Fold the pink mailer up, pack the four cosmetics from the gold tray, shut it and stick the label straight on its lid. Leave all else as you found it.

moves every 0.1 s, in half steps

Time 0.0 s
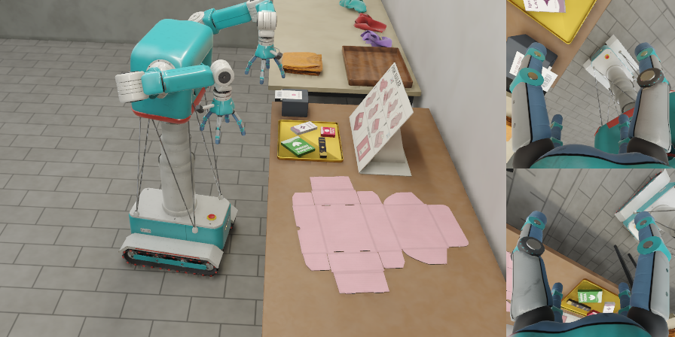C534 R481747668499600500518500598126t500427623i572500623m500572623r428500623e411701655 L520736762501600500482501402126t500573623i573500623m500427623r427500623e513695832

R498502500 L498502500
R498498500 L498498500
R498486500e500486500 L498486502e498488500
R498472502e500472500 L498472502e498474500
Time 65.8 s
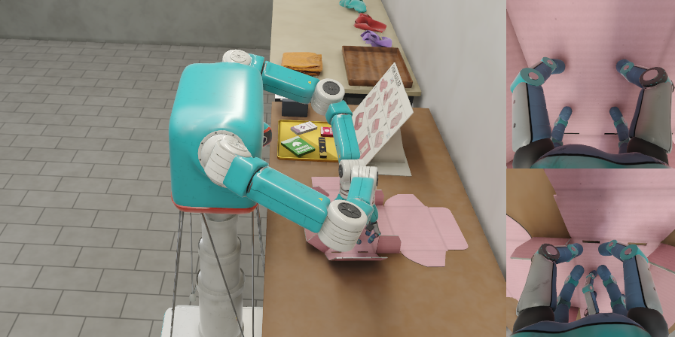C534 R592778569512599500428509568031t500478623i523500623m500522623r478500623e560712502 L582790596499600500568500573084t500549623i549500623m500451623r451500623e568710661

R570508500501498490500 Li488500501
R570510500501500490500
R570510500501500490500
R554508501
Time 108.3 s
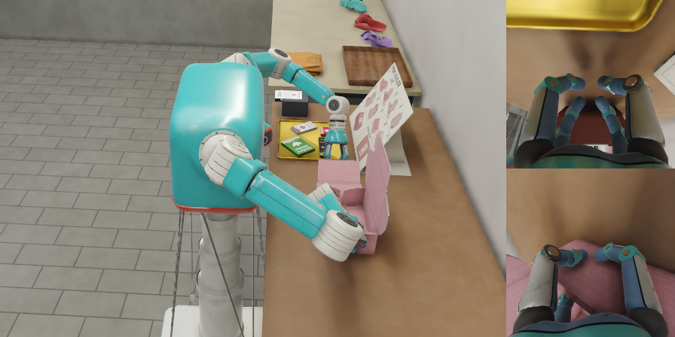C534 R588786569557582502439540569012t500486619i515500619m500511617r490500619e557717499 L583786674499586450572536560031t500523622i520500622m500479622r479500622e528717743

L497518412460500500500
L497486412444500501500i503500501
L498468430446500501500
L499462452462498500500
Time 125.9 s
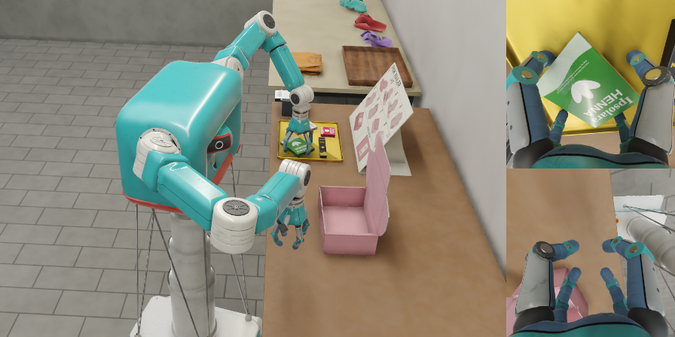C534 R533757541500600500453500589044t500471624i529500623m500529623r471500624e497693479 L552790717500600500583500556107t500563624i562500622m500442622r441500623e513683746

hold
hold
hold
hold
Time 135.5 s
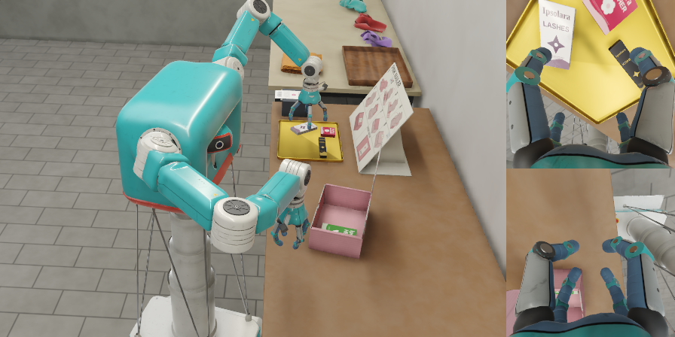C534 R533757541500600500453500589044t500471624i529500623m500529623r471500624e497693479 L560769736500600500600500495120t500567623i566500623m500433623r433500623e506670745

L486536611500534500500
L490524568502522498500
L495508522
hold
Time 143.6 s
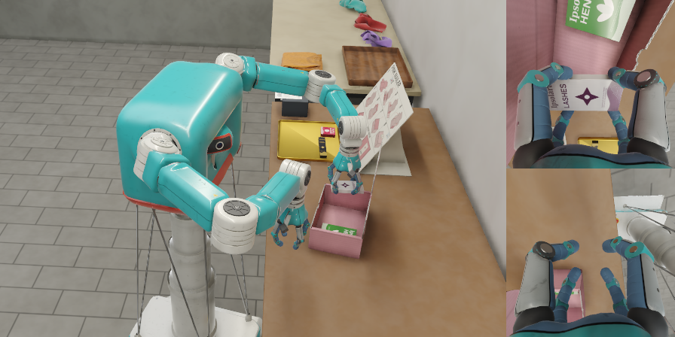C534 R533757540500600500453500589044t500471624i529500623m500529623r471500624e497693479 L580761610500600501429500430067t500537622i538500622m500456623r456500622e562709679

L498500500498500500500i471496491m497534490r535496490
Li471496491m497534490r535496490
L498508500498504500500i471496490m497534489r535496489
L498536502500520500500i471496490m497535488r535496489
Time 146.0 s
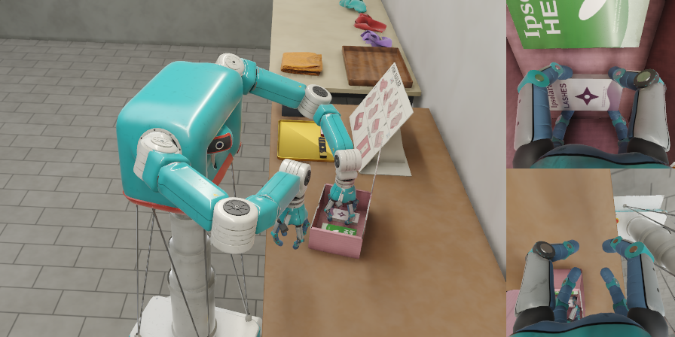C534 R533757541500600500453500589044t500471624i529500623m500529623r471500624e497694479 L580790610500600500412500453068t500538623i538500622m500457623r456500622e559722677

Lt500500499i499500500m500501500r500500501
Lt500501500i501500500m500499500r499500500
Lt500503500i502500500m500498500r498500500
Lt500503500i503500500m500498500r498500500
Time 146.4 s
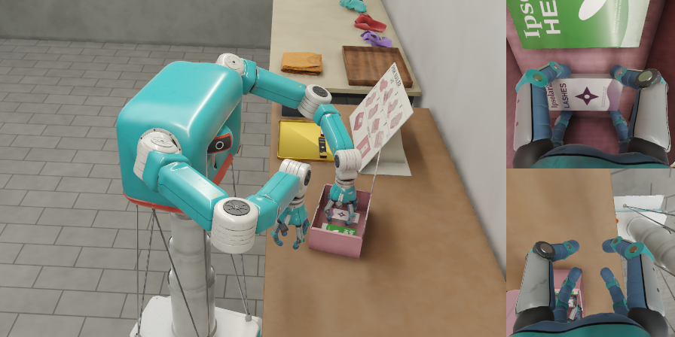C534 R533757541500600500453500589044t500471624i529500623m500529623r471500624e497694479 L580790610500600500412500453074t500541623i541500623m500453623r452500623e559722677

Lt500510500i509500500m500493500r493500500
Lt500512500i512500500m500492500r491500500
Lt500510500i510500500m500492500r493500500
Lt500504500i504500500m500499500r499500500
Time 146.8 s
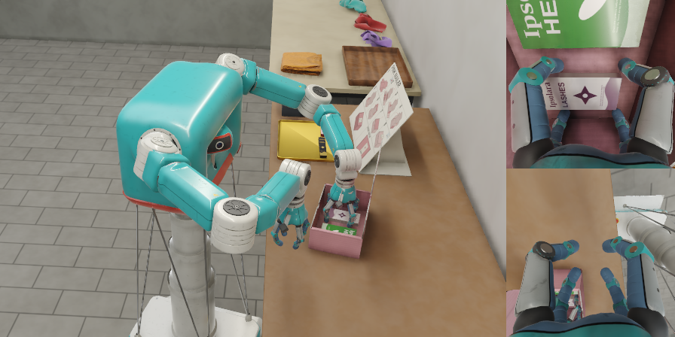C534 R533757541500600500453500589044t500471624i529500623m500529623r471500624e497694479 L580790610500600500412500453093t500552623i552500623m500445623r445500623e559722677

Lt500499500m500503500r504500500
L498500500
hold
L498490500
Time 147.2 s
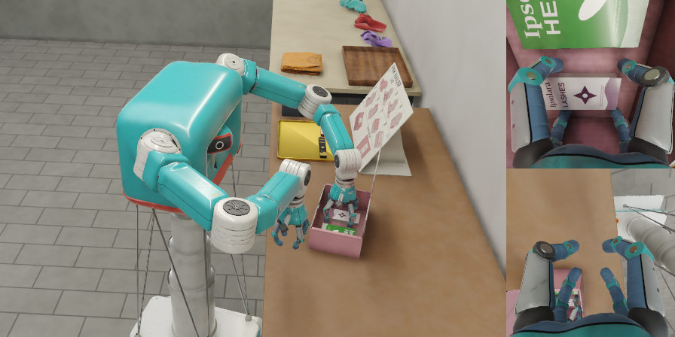C534 R533757541500600500453500589044t500471624i529500623m500529623r471500624e497694479 L580790610500600500412500453088t500551623i552500623m500449623r449500623e559722677

L500474500
L500446502
L498412500
L497400510500498500500
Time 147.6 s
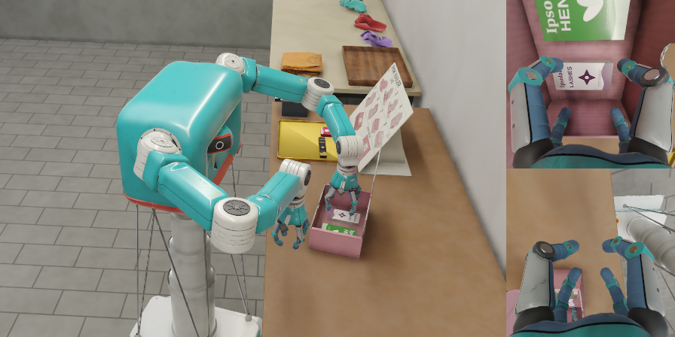C534 R533757541500600500453500589044t500471624i529500623m500529623r471500624e497694479 L580775610500600500412500452088t500551623i551500623m500449623r449500623e561716679

L498410528500494500500
L501434558500488502500
L501462590500482502500
L502484610500478500500
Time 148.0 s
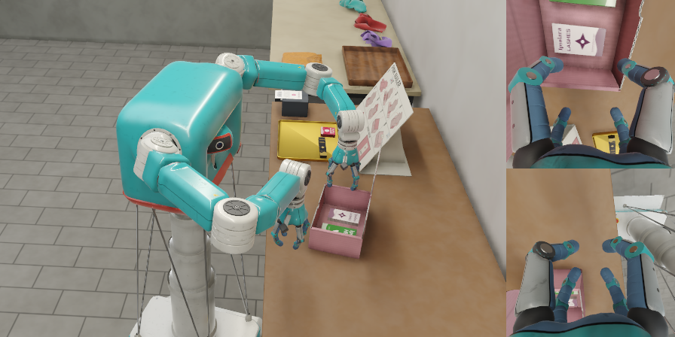C534 R533757541500600500453500589044t500471624i529500623m500529623r471500624e497694479 L581762625500600500418500443088t500551623i551500623m500449623r449500623e561708691

L503494618500476500500
L503500620500474500500
L503504620500474500500
L503506620500474502500
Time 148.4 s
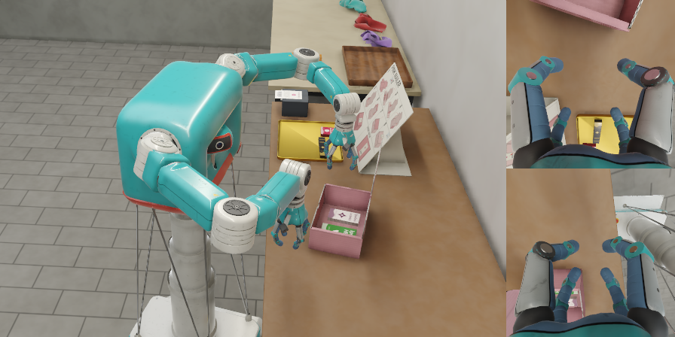C534 R533757541500600500453500589044t500471624i529500623m500529623r471500624e497694479 L582762652500600500430500428088t500551623i551500623m500449623r449500623e552704714

L501506620500474502500
L503506620502476500500
L503508620502476500500
L503508620500474500500
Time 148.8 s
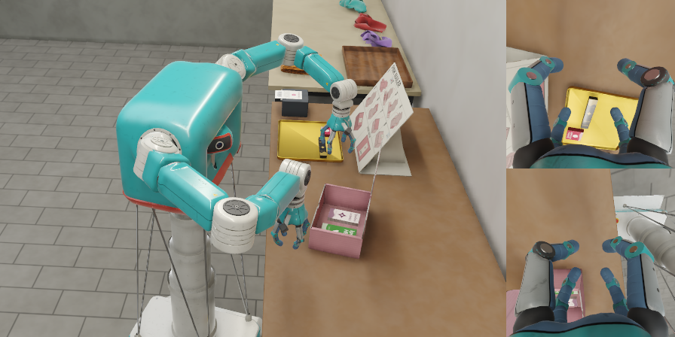C534 R533757541500600500453500589044t500471624i529500623m500529623r471500624e497694479 L582763678500600500445500416088t500551623i551500623m500449623r449500623e538698731

L503506622500474500500
L503508622500476500500
L503508620500476500500
L503508620500474500500
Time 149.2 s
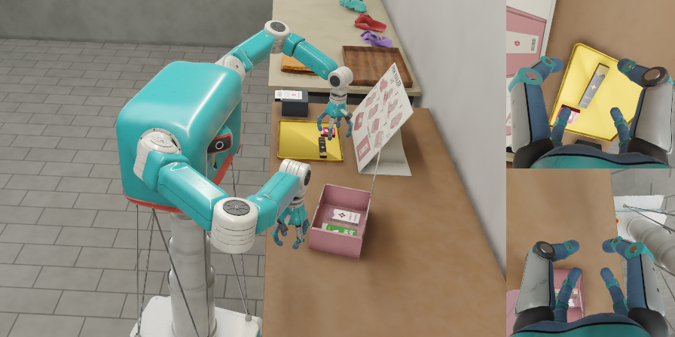C534 R533757541500600500453500589044t500471624i529500623m500529623r471500624e497694479 L583764705499600500462499407088t500551623i551500623m500449623r449500623e526690740

L503512620500474500500
L503520618500476500500
L504528616502476500500
L504534616502476498500
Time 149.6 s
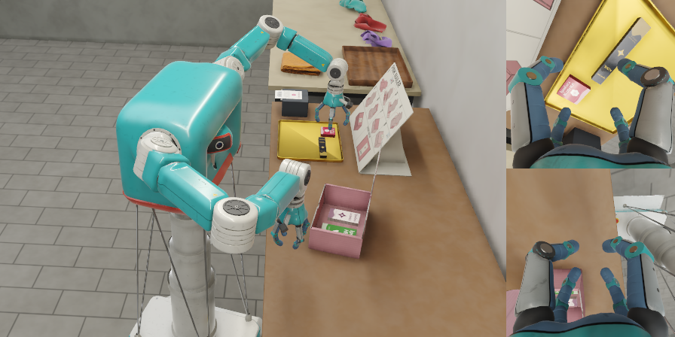C534 R533757541500600500453500589044t500471624i529500623m500529623r471500624e497694479 L583769731499600500480500402088t500551623i551500623m500449623r449500623e519687744

L504538616500476498500
L501532590500482500500
L500516542
L500504508502498500500
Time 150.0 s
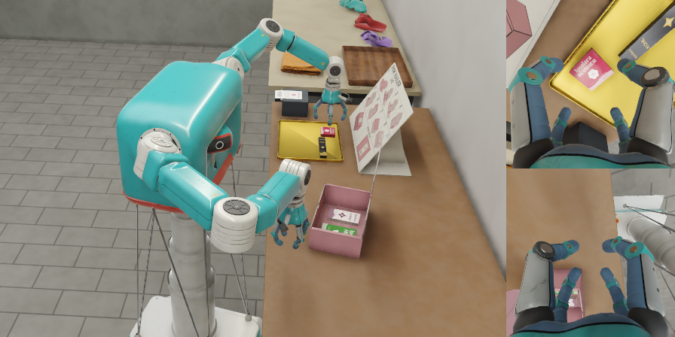C534 R533757541500600500453500589044t500471624i529500623m500529623r471500624e497694479 L584774746499600500491500400088t500551623i551500623m500449623r449500623e519690744

hold
hold
L498512500t500493500i491500500m500509500r509500500
L498524500t500490500i488500500m500512500r512500500
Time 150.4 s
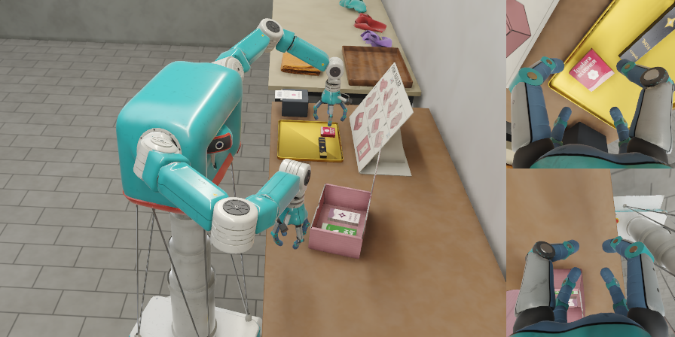C534 R533757541500600500453500589044t500471624i529500623m500529623r471500624e497693479 L584775746499600500491500400082t500548623i548500623m500452623r452500623e519690744

L496528500t500490500i488500500m500512500r512500500
L496528498t500495500i495500500m500505500r505500500
L496524498t500496500i495500500m500504500r504500500
L496522500t500497500i494500499m500506499r506500499
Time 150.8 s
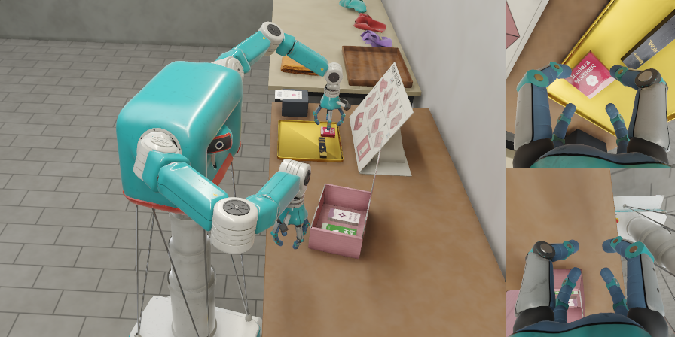C534 R533757541500600500453500589044t500471624i529500623m500529623r471500624e497694479 L583780746499600500491500400066t500540623i539500623m500461623r461500623e520693744

L498522500t500485497i478500494m500522494r522500494
L498520500t500495499i493500499m500507499r507500499
L498518500t500501500i503500501m500497501r496500501
L498518502m500489503r489500503
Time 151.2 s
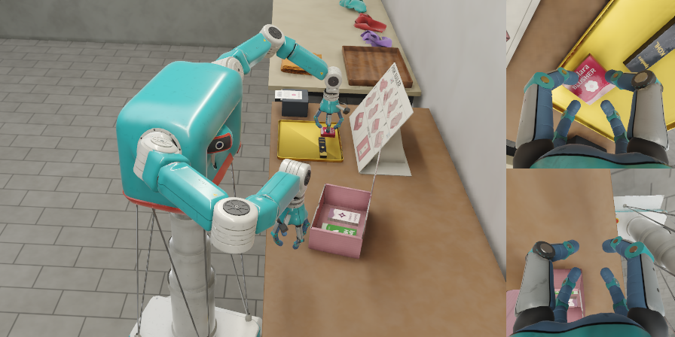C534 R533757541500600500453500589044t500471624i529500623m500529623r471500624e497694479 L583785746499600500491500400052t500534622i532500622m500469622r468500622e520695744

L498518502i508500502
L498516500t500502501
L498514500e504502498
L498512500e502502498
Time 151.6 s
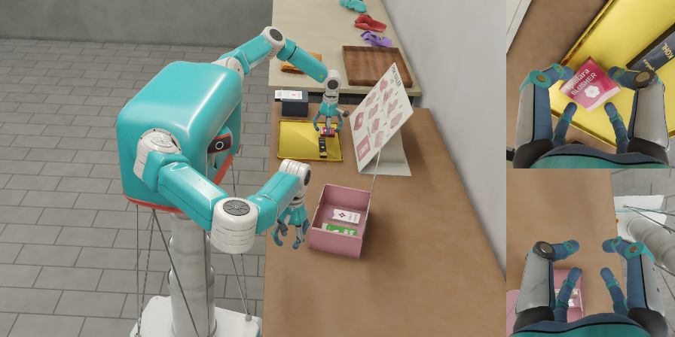C534 R533757541500600500453500589044t500471624i529500623m500529623r471500624e497694479 L583788746499600500491500400061t500538623i537500623m500463623r463500623e521697743

L494508502e500496500
L490506501
L488504501
L488504499
